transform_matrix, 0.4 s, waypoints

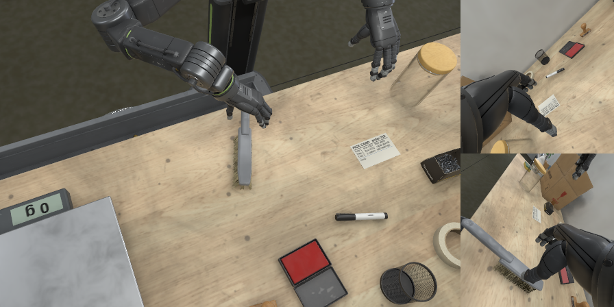R 498 -279 1058, 10 1 -99, 40 92 5, 64, tips 13 1 104, 18 78 105, 3 78 105, -11 78 102, -23 78 91. L 523 -21 1185, 0 0 -100, -100 0 0, 81, tips 13 10 103, 18 -89 104, 3 -89 105, -11 -90 102, -24 -88 86. Camera 879 -550 1779, -38 24 -89, 40 91 8
right matrix: -0.911 0.400 0.100 0.498 0.403 0.915 0.011 -0.279 -0.088 0.050 -0.995 1.058; gripper: 0.064; thumb: 0.013 0.001 0.104; index: 0.018 0.078 0.105; middle: 0.003 0.078 0.105; ring: -0.011 0.078 0.102; little: -0.023 0.078 0.091
left matrix: 0.002 -1.000 -0.001 0.523 -1.000 -0.002 0.001 -0.021 -0.001 0.001 -1.000 1.185; gripper: 0.081; thumb: 0.013 0.010 0.103; index: 0.018 -0.089 0.104; middle: 0.003 -0.089 0.105; ring: -0.011 -0.090 0.102; little: -0.024 -0.088 0.086

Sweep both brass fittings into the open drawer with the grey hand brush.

right matrix: -0.911 0.400 0.102 0.494 0.403 0.915 0.012 -0.279 -0.089 0.052 -0.995 1.071; gripper: 0.066; index: 0.018 0.079 0.105; middle: 0.003 0.079 0.105; ring: -0.011 0.079 0.102; little: -0.023 0.080 0.090
left matrix: 0.002 -1.000 0.000 0.523 -1.000 -0.002 0.000 -0.020 0.000 0.000 -1.000 1.185
